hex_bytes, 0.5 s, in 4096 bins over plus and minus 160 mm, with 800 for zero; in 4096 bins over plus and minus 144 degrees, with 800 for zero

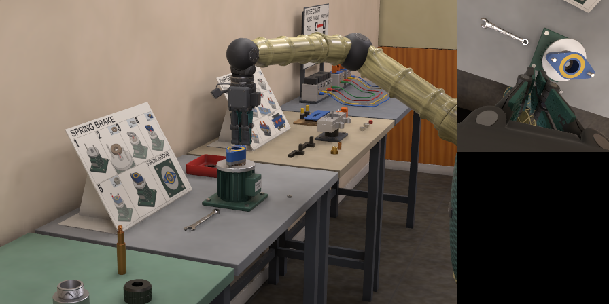R 37 470 1994, -1 100 -1, 34 1 94, 6. Camera 680, 0 25 97, 100 0 0

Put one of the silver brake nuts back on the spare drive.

979CB78288058026EAFFF
